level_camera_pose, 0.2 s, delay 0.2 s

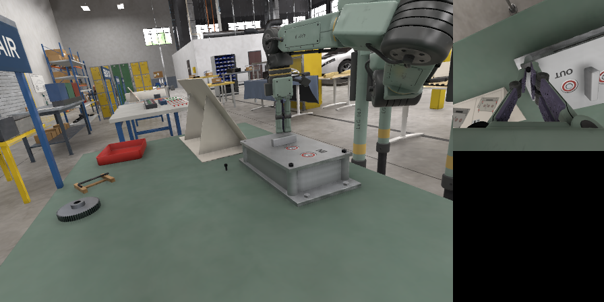R 151 186 761, -1 100 0, -2 0 -100, 8. Base. Camera 1139, -4 30 95, 99 12 0
R538547440499600500498500400008 B500500500

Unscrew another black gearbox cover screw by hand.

R539547439500600500582500442000
